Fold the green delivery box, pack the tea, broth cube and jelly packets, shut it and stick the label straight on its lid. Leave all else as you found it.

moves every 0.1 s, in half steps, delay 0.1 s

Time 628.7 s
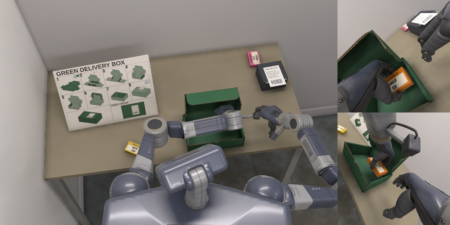C558 R582902488490599513440483579078t515500624i521593626m504593625r488594622l473595607e632855390 L546911497499600500513500401051t515486624i521420625m504420625r488421622l472423610e471856455

hold
hold
L498524504
L496552511
L494562512e507522492
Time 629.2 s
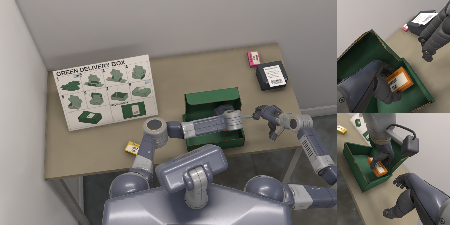C558 R582902488490599513440483579078t515500624i521593626m504593625r488594622l473595607e632855390 L545913498499600500513500401051t515486624i521420625m504420625r488421622l472423610e471857454

L496556511
L495548506
L495538504
L497530502
L498524501
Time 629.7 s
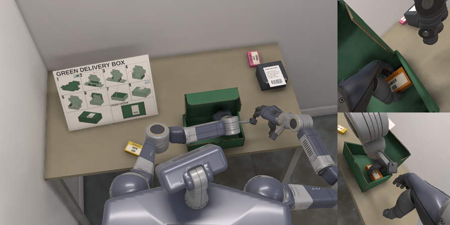C558 R582902488490599513440483579078t515500624i521593626m504593625r488594622l473595607e632855390 L544929501499600500513500401051t515486624i521420625m504420625r488421622l472423610e473864452

L497514500t498488499m501504499r500502500l501501500
hold
Lm500504499l501499500
hold
Lt499491499i500505500m500503499
Lt500497500i500502500m500501500r500501500l500501500
Lt500501500i500499500m500499500r500499500l499500500
Lt500502500i500498500m500498500r500497500l500498500
Lt500503500i500496500m500496500r500496500l500496500
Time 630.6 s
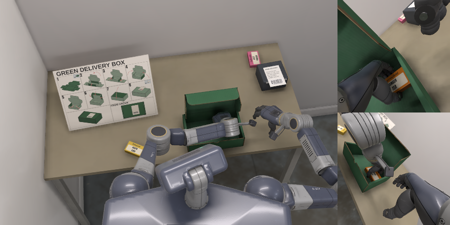C558 R582902488490599513440483579078t515500624i521593626m504593625r488594622l473595607e632855390 L544931501499600500513500401053t516488624i521420625m504420625r488421622l473422610e473865451

Lt500504500i500496500m500496500r500495500l500495500
Lt500504500i500496500m500496500r500495500l500492500
Ll500493500
hold
hold
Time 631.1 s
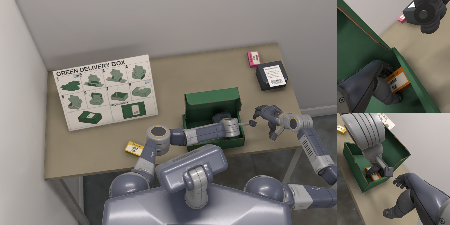C558 R582902488490599513440483579078t515500624i521593626m504593625r488594622l473595607e632855390 L544931501499600500513500401063t515493624i521414625m504415625r488414622l473412610e473865451

hold
L499496498l500499500
L499492498
L499476496
L498454494
L499430486e493468513
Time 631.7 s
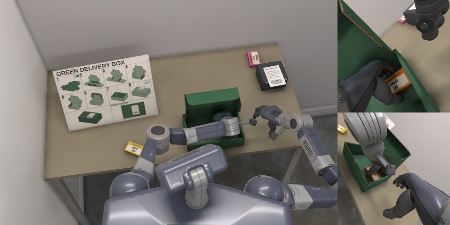C558 R582902488490599513440483579078t515500624i521593626m504593625r488594622l473595607e632855390 L544926501499600500513500401064t515493624i521414625m504414625r488414622l473411609e472863452

L501410472e489456516
L505408448
L507418437
L503450455
hold
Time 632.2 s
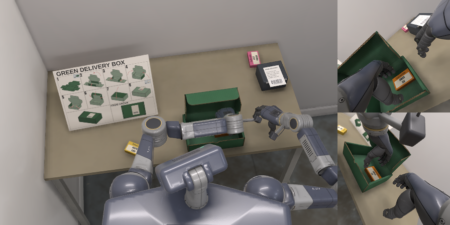C558 R582902488490599513440483579078t515500624i521593626m504593625r488594622l473595607e632855390 L546905489500600501513501401064t515493624i521414625m504414625r488413622l473411609e470854455

L500500497
hold
L491498494t500504500i500496500m500495501r500496500l500497499
L448494482500504500500t500507500i500492500m500491501r500492500l500494498
R498498497 L404490467500510500500l500494498e397506511
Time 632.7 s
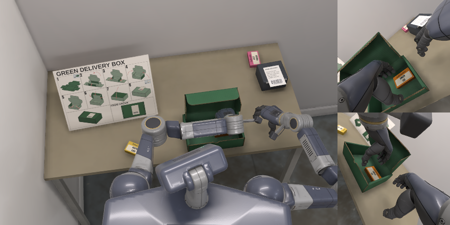C558 R582902488490599513440483579078t515500624i521593626m504593625r488594622l473595607e632855390 L544905489499600500512500401069t515495624i522412626m504411625r488411622l473409609e470854455

L382490462500512500500e375504505
L378490460500512500500t500502500e374502493
L381490463498514501500e374502480
L382490467498516501500e372506464
L381496476498518501500e363500449
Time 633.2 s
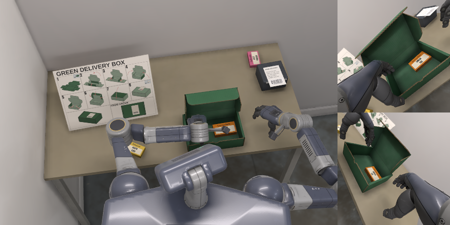C558 R582902488490599513440483579078t515500624i521593626m504593625r488594622l473595607e632855390 L513902479500600500500500400080t515501624i522406625m504406626r488406622l473404607e438856455

L378500485500520500500e362498429
L378510492498522501500e366498411
L382522494498522501500e380498396
L386536499500520500500e394498385
L386544502500520500500e413496380
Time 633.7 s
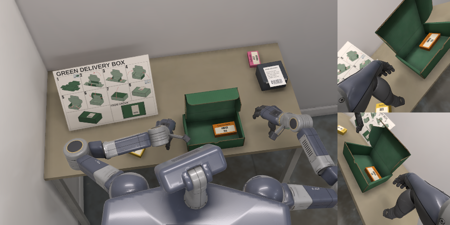C558 R582902488490599513440483579078t515500624i521593626m504593625r488594622l473595607e632855390 L480905477500600500480500402080t515501624i521406625m504406626r488406622l473404607e401856434

L386546502500520500500e433490383
L387546504500520500500e450480395
L387548504500522500500e463466412
L396544502500520500500
L436524501501512502500
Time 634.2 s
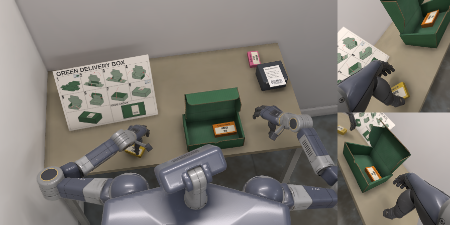C558 R582902488490599513440483579078t515500624i521593626m504593625r488594622l473595607e632855390 L446920478500600500460500409080t515501624i521406625m504406626r488406622l473404607e382849400

L480506500
hold
L502498499
L500502497t500496500i500504500m500503500r500503500l500502501
L498524497t500495500i500505500m500504500r500504500
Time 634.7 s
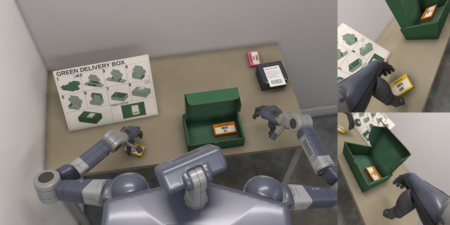C558 R582902488490599513440483579078t515500624i521593626m504593625r488594622l473595607e632855390 L444921478499600500458500409078t515500624i521407625m504406626r488406622l473405607e381848399

L496544498t500495500i500505500m500504500l500503501
L497546500t500495500i500505500m500504500r500504500l500504502
L499538498t500495500i500505500m500505500r500504500
L500522497t500495500i500505500m500505500r500504500l500507501
L500508497t500496500i500505500m500505500r500504500l500505500
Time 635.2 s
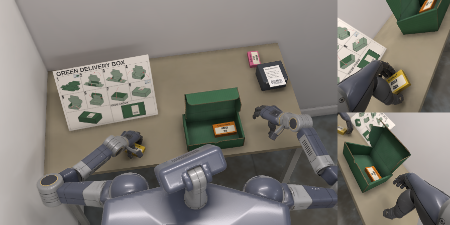C558 R582902488490599513440483579078t515500624i521593626m504593625r488594622l473595607e632855390 L443931478499600500458500409062t515492624i521416625m504414626r488413622l473412610e383855399

Lt500496500i500505500m500505500r500504500l500502500
Lt500496500i500505500m500505500r500505500l499498499
Lt500496500i500505500m500506500r500505500l499497498
Lt500496500i500505500m500506499r500505500l499496498
Lt500496500i500505500m500506499r500505500l499496498
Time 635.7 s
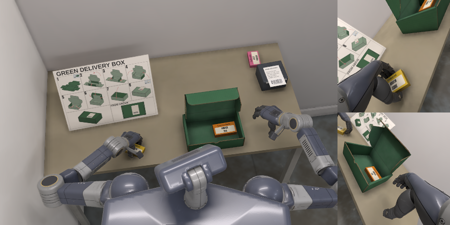C558 R582902488490599513440483579078t515500624i521593626m504593625r488594622l473595607e632855390 L443932478499600500458500409049t515487624i521423626m504422626r488420622l474418611e383856398

Lt500501500i499500500m500505500r500505500l499492498
Lt500498500i500501500m499500500r500507500l499492498
Lt500493499i500503499
Lt500488499i500506499m500501499r500502499
Lt500487499i500506499m501502499r500503499
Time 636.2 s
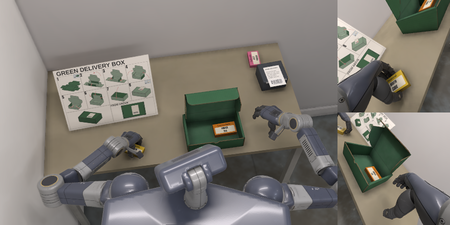C558 R582902488490599513440483579078t515500624i521593626m504593625r488594622l473595607e632855390 L443932478499600500458500409047t516486624i521425625m503424625r488426622l473410609e383856398

Li500507499m501503499
Lm500503500r500503499
hold
hold
Lr500502500
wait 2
L503470498e496478505
L503440498e491458502
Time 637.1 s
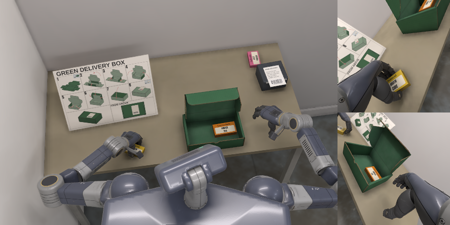C558 R582902488490599513440483579078t515500624i521593626m504593625r488594622l473595607e632855390 L444929478499600500458500409045t516485625i521425625m504425625r487426622l473410609e382854399

L510422497500496500500e492450506
L525416496500492500500
L560432497500486500500
L590454496500478500500
L608464496500472500500e539532601
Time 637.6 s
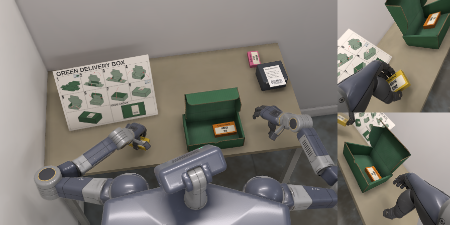C558 R582902488490599513440483579078t515500624i521593626m504593625r488594622l473595607e632855390 L456911477499600500468500405045t516485625i521425625m504425625r487426622l473410609e384849407

L612466498500470500500e557522620
L613468496502470499500e577518627
L612470495500470500500e600516627
L613474496500472500500e617510620
L613482499500474500500e629508603
